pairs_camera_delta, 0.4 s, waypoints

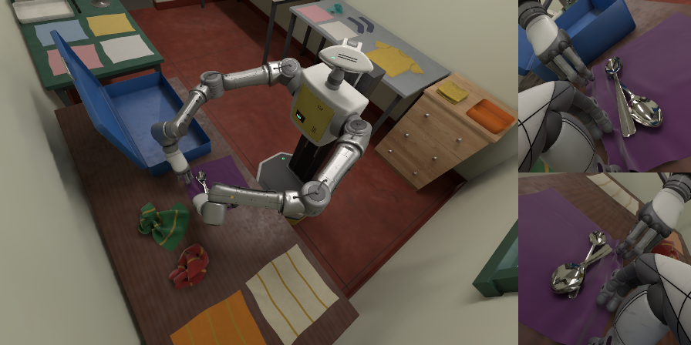R -344 14 1087, -14 53 84, 56 74 -38, 42, tips 14 22 134, 26 79 135, 7 80 135, -10 43 72. L -232 160 1014, -15 52 84, 59 73 -35, 42, tips 14 -22 134, 25 -79 135, 7 -80 135, -11 -43 71. Base. Camera 1776, 14 -53 -84

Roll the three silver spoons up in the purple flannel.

R: position x=-2 y=+7 z=+11 grip=+1 thumb thumb_x=+0 thumb_y=+0 thumb_z=+0 index index_x=+0 index_y=+0 index_z=+0 middle middle_x=+0 middle_y=+0 middle_z=+0 ring ring_x=+0 ring_y=+0 ring_z=-1 | L: position x=-2 y=+6 z=+10 grip=+1 thumb thumb_x=+0 thumb_y=+0 thumb_z=+0 index index_x=+0 index_y=+0 index_z=+0 middle middle_x=+0 middle_y=+0 middle_z=+0 ring ring_x=+1 ring_y=+0 ring_z=+0 | base forward=+0 left=+0 turn_left=+0.0
